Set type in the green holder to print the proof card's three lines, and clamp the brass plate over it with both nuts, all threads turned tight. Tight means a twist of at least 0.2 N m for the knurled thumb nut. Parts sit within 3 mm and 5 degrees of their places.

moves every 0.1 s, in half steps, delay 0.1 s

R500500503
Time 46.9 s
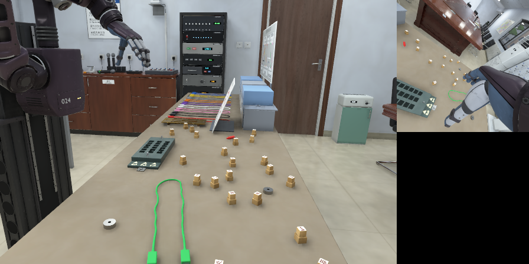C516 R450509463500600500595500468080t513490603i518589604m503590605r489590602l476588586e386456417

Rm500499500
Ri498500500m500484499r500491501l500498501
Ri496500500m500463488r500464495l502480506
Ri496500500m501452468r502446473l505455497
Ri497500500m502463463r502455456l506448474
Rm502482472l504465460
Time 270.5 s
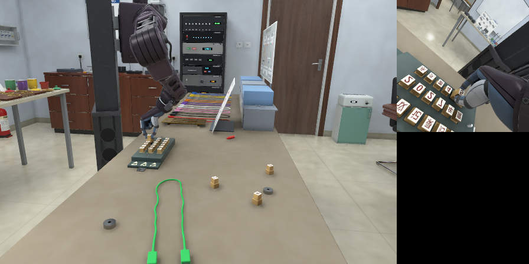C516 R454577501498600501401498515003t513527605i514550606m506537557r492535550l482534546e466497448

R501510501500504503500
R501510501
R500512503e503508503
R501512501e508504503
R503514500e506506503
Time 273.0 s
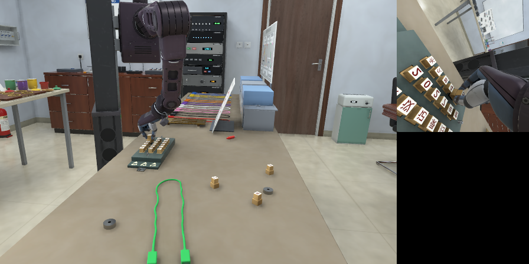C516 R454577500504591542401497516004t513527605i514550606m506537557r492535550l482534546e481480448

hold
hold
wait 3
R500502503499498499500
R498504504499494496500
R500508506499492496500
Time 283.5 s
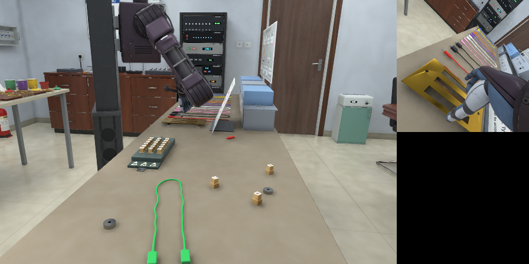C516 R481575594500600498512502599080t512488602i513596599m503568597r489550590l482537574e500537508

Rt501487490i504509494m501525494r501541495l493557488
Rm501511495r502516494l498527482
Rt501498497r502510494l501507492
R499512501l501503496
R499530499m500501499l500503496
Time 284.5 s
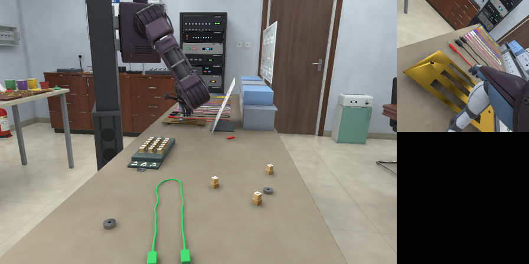C516 R481585593500600497513503599080t512469589i517610590m503611591r490611588l474604571e497538506

R500516503
R499510501
hold
hold
hold
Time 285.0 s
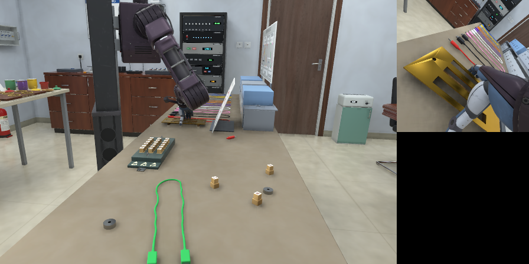C516 R481588593500600497513503599080t512469589i517610590m503611591r490611588l474604571e496539506

Rt500502503i500494504m500495504r500495504l502495505
Rt500504504
Rt500504504i500495504m500495504r500495504l502495505
Rt500503503i500501499m500495504r500495504l500495505
Rt500502502m500495504r500495504l500495504
Rt500502501m500495503r499500500l500495504
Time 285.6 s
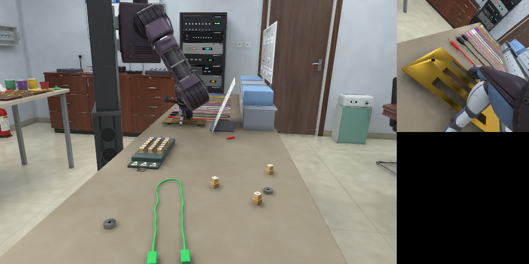C516 R481588593500600498513502599080t512473594i517607592m503605596r490605593l477596580e496539506

Rt500503502m500495504r500501499
Rt500504502m500499500l500496503
Rt500504503i500501500l500496503
Rt500503503m500501499l500495504
Rt500503502l500495503
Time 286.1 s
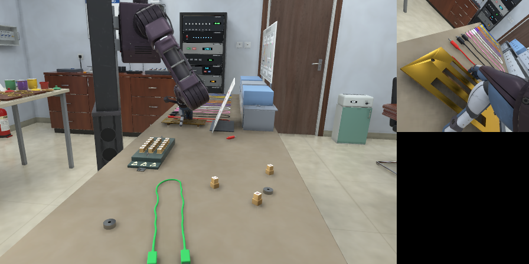C516 R481588593500600497513503599080t512478597i518609591m503602598r490605592l477590585e496539506

Rt500503501
Rt500502501
Rt500503501
Rl500503498
Rt500502501
hold
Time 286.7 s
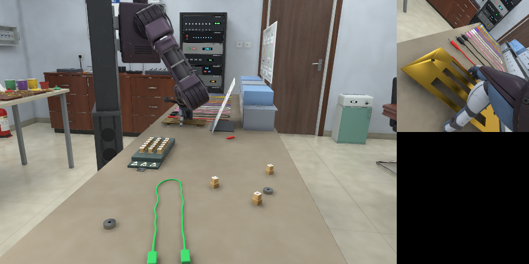C516 R481588593500600498513502599080t512483599i518609591m503603598r490605592l477586586e496539506

R500500503l500503498
Rt500499500i500498501m500499500l500508494
Rt500502501i500496503m500497501r500499500l500508494
Rt501510503i500492504m500495501r500498501
Rt501519505i500490505m500493502r500498501
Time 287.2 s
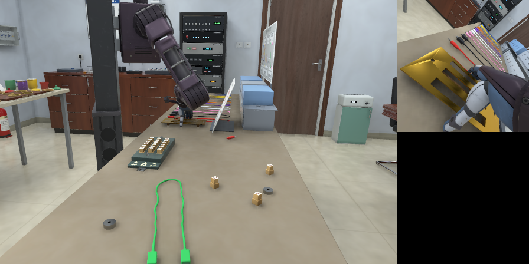C516 R481588593500600498513502599080t512484600i517607593m503602598r490605592l477595580e496539506

Rt501518504i500492504l499500500
Rt500513503i500494503r500498501l500499501
Rt500510502
Rm500495502
Ri500494503
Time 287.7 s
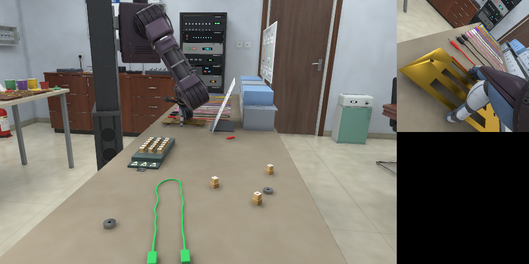C516 R481588593500600497513503599080t513495603i517601596m503598599r490602594l476596580e496539507

Rt500510502m500495502
Rt500511502i500494503
R499500501t500512502
R500498500t500513502m500495502
R500494500i500494503
R500492503i500493503
R500490503
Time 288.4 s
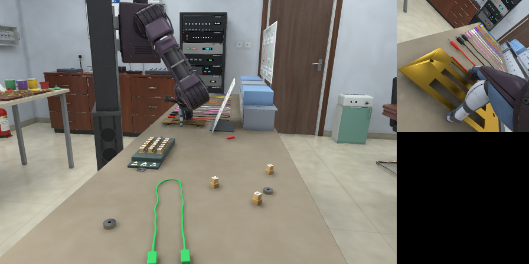C516 R481587593500600497513503599080t513495604i518600597m503597600r490602594l476595580e496539506

R498488504m500494501
hold
R499494501
R499494501
hold
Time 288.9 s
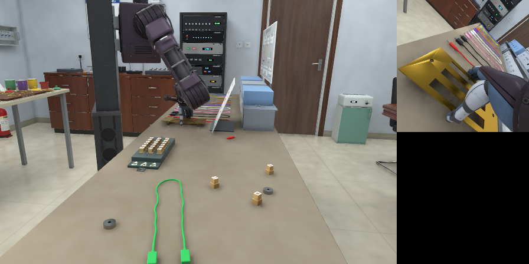C516 R481586593500600497513503599080t513495604i518599597m503597600r490602594l476595580e497538507

hold
R499486501
R500472500500498500500
R498452489500490500500
R495444474500478500500
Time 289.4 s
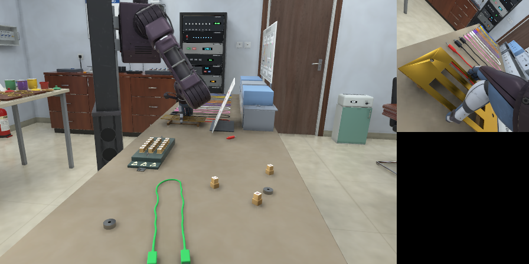C516 R481582593500600497512503599080t513495604i518599597m503597600r490602594l476595580e498538506

R489450450500466500500
R487466427499460499500
R484480412499458499500
R482486407500460500500
R481488406500460500500t499513501e517434419
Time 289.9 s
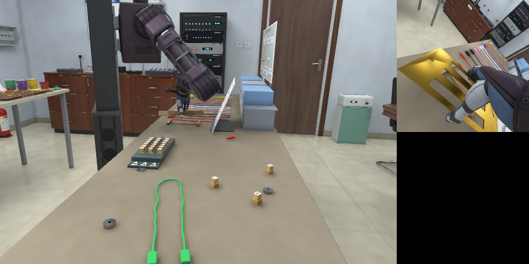C516 R478573578502600498484503599080t513495604i518599597m503596600r490602594l477595580e505529496

R481490406500460500500e513430423
R481494406500460500500
R483496404500462500500
R483496404500462500500
R481496403500462500500
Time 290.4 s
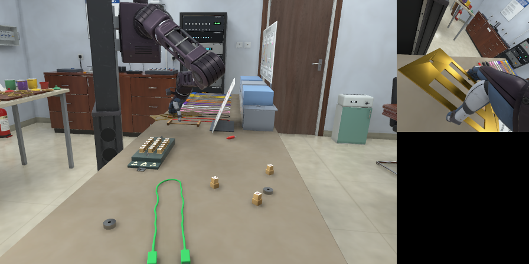C516 R474572555503600499453502588080t513496603i518599597m503596600r490602594l477595580e506513477

R483498404499462501500
R484500406499464501500
R484500409500464500500
R485500413500466500500
R483500417499466499500
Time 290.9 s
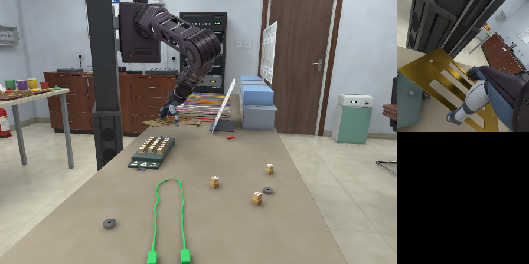C516 R470572533503600501429502570080t512496603i518599597m503596600r490602594l477595580e501497463

R483502417497466500500
R482504413499464501500t501513502e444464457
R484504412500464500500
R482506407500462500500
R485508407500460500500
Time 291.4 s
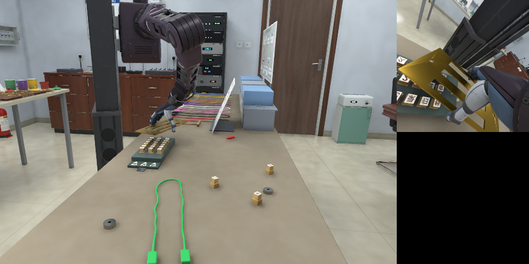C516 R466573512503600502412502548080t513496603i518599597m503596600r490602594l477595580e490488453

R485512410499458501500
R485516416500458500500
R488520434499462499500
R493524454499468499500
R497522479
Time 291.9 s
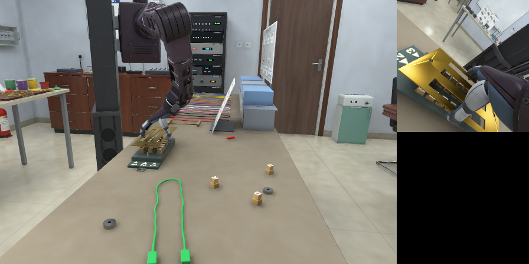C516 R463577493503600503401502517080t513496603i518599597m503596600r490602594l477595580e481482448

R500518494500492500500
R500510503
hold
hold
hold
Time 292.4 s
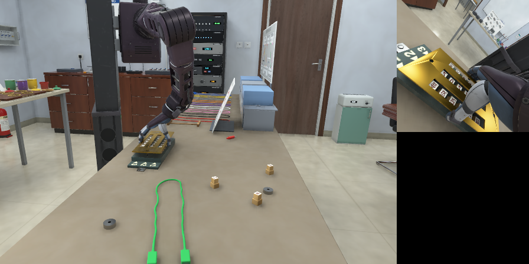C516 R462580491503600503401502511080t513496603i518599597m503596600r490602594l477595580e484484450

R500498500499500501500t499514502i499494503m500495501
hold
hold
R500498503
hold
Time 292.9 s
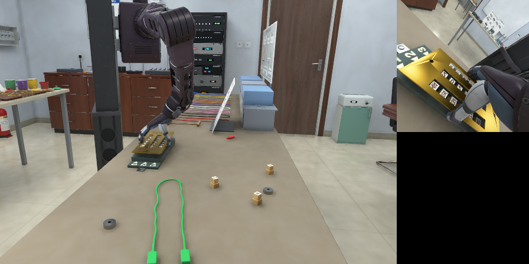C516 R462581490502600503401502511080t513496604i517600597m503597600r490602594l477595580e484484450

hold
hold
R500498503497500500500
R500498503493500498500
R501498504492500497500
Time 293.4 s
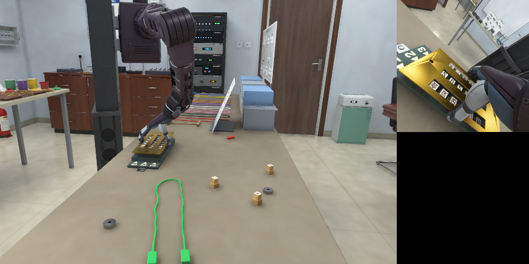C516 R462581491502600502401502511080t513496604i517600597m503597600r490602594l477595580e484485450

R500500503
R500502503497500497500
R499502501
R500502503
R500502503
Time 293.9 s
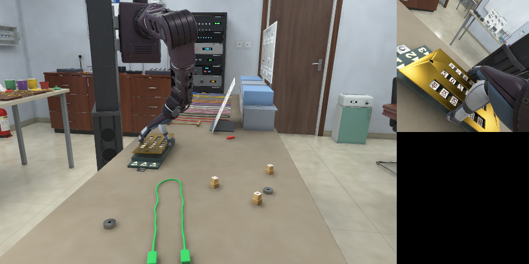C516 R462581490504600498401505511080t513496604i517600597m503597600r490602594l477595580e485486450

R500502503
hold
R499502501
hold
R500498503
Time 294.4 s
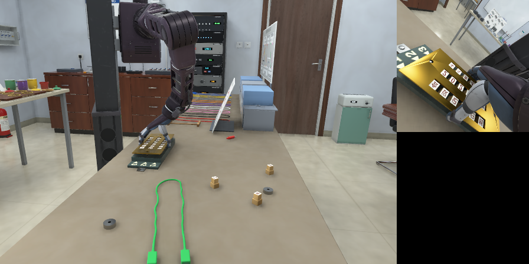C516 R462582491504600498401504511080t513496604i517600597m503597600r490602594l477595580e486486451

hold
hold
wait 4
R499494501
R499490501
R500488500i501494503
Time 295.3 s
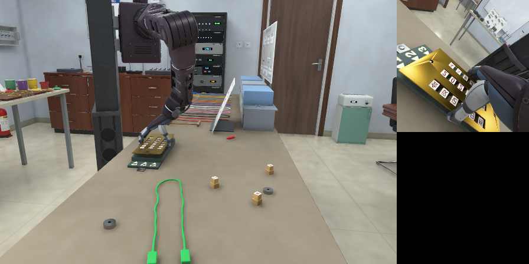C516 R462582491504600498401504511080t513496604i517600597m503597600r490602594l477595580e485486451

R501490501500500503500
R500494500
R501500501500500500500
R499502501
R500502503499500499500
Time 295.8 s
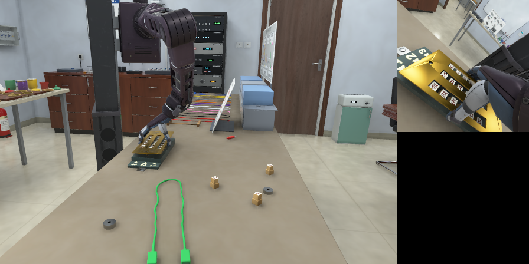C516 R462581490503600498401504511080t513496604i518600597m503597600r490602594l477595580e485485450

R499502501499500499500
R500502503
hold
R500500503
Rt500514502i499494503
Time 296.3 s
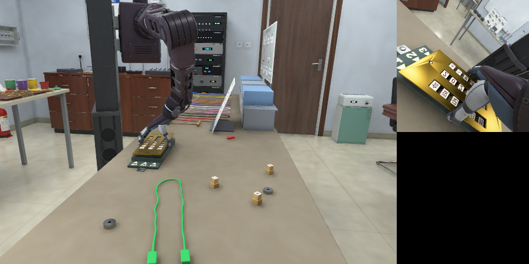C516 R462582490505600498401505511080t513496604i518600597m503597600r490602594l477595580e485486450

R499500501
hold
hold
hold
hold
hold
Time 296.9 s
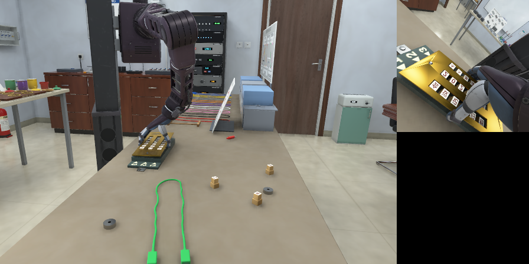C516 R462582490504600498401505511080t513496604i517601597m503597600r490602594l477595580e485486451

hold
R500494503
R500490503
R501488501497500503500
R501490501496500504500
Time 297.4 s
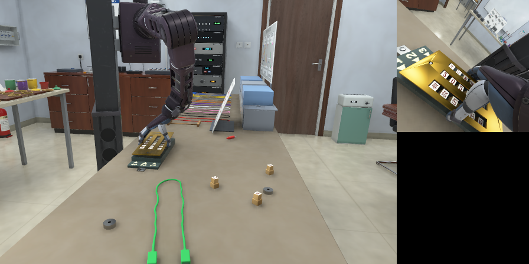C516 R462581490504600498401505511080t513496604i517601597m503597600r490602594l477595580e485486450

R501494504494500505500
R501494504494502505500
hold
hold
R499498501t501514501i499494502
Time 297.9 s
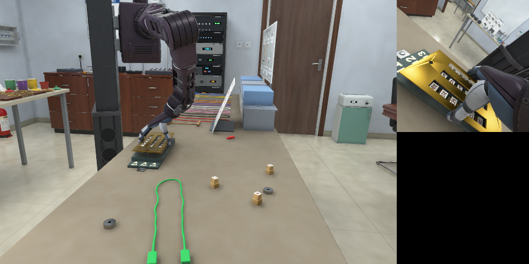C516 R463580490501600494401501512080t513496604i517601597m503597600r490602594l477595580e486486451

hold
hold
hold
hold
hold
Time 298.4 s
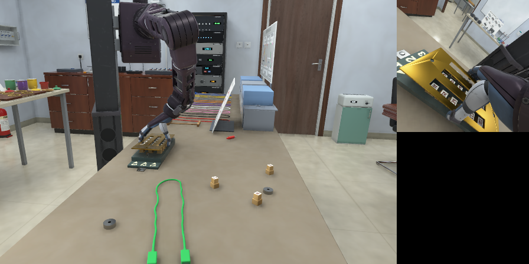C516 R462580490501600494401501512080t514497604i517601596m503597600r490602594l477595580e486486451

hold
R500500503500498500500t499513502i501494503m501494502
hold
R500502503500496497500
R500502503500498494500
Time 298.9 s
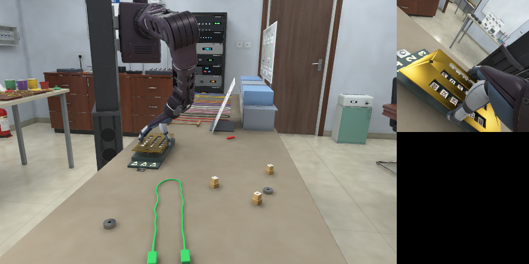C516 R462581490501600494401502511080t513497604i518601596m504598600r490602594l477595580e486487451

R498502504
R500502503500500497500
R500502503
R500502503
R500502503
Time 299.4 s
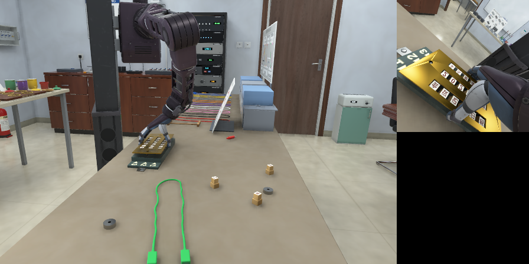C516 R462582490504600494401504510080t513497604i518601596m504598600r490602594l477595580e486487451

hold
R500502503
R500496503
hold
hold
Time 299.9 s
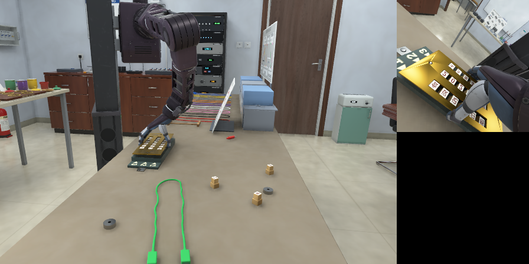C516 R462582490504600494401504510080t513497604i518601596m504598600r490602594l477595580e487487451

hold
R499498501
hold
R499496501
R500492503
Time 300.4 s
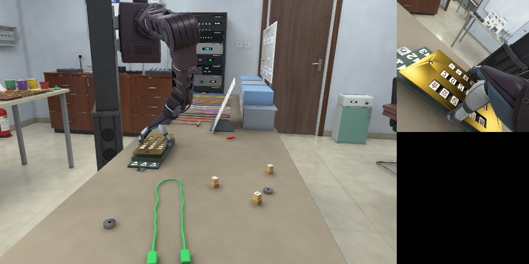C516 R462582490504600494401504510080t513497604i518601596m504598600r490602594l477595580e487487451

R501488501
R501490501500502500500
R501494501500504500500
R500500503
R500502503499502499500t501514502i499494503m499494501
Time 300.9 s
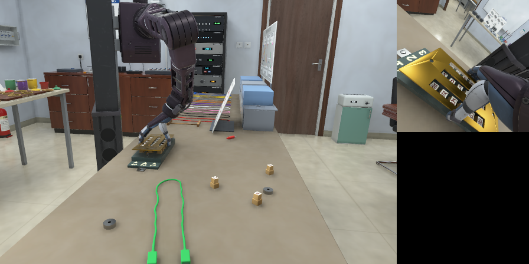C516 R463581490504600494401504512080t513497604i518601596m504598600r490602594l477595580e485486451

R499504501
R499502501
R499502501
R500502503
R500502503
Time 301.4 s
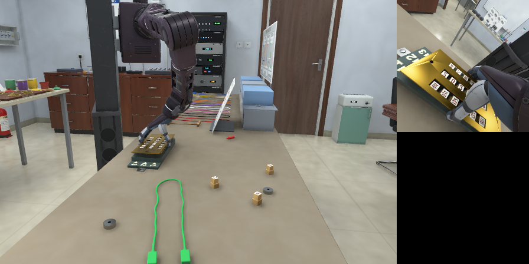C516 R463582490504600494401505512080t514497604i517601596m503598600r490602594l477595580e486487451

R500502503
R500498503
Rt499514501i500493503m501494502
hold
hold
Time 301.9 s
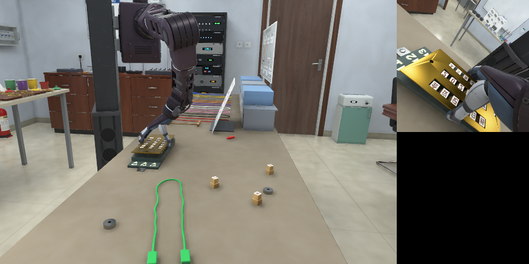C516 R463582490504600494401505512080t513497604i517601596m503598600r490602594l477595580e486487451

hold
hold
R500498500
R500494500
R500490500
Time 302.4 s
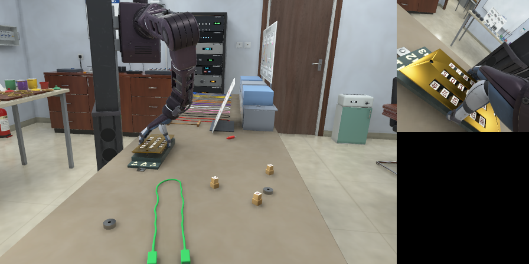C516 R463582490504600494401505512080t513497604i517601596m504598600r490602594l477595580e486487451

R500488503
R500490503501498501500
R500494503504496502500
R501500501503496500500
R500502503500498497500
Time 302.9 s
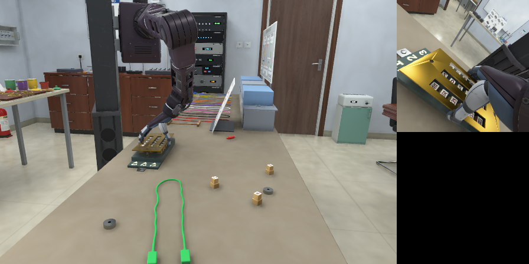C516 R463580490504600495401504510080t513497604i517601596m504598600r490602594l477595580e485486450

R499502501
R499502501
R499502501
R500502503
R500502503
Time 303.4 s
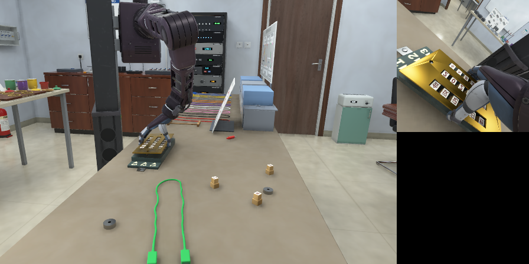C516 R463582490505600495401506510080t513497604i517601596m504598600r490602594l477595580e486486451

hold
hold
R500498503
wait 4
Ri500494503m499494502
R499496501
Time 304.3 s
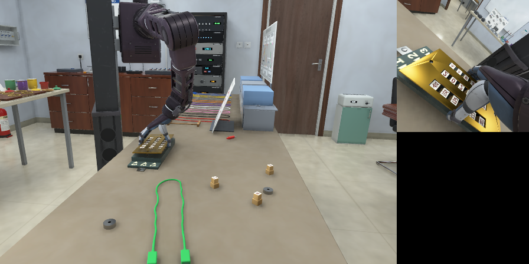C516 R463582490505600495401505510080t513497604i517601596m504598600r490602594l477595580e486487451

R499492501
R500488503500502500500
R501490501503504503500
hold
R501500501503502500500
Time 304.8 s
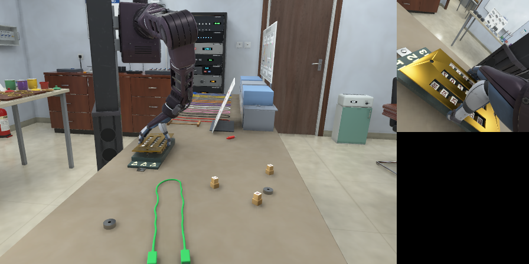C516 R463580490504600496401505511080t513498604i517601596m503598600r490602594l477595580e485486450

R500502503500500497500
hold
R497502503499500499500
hold
R500502503
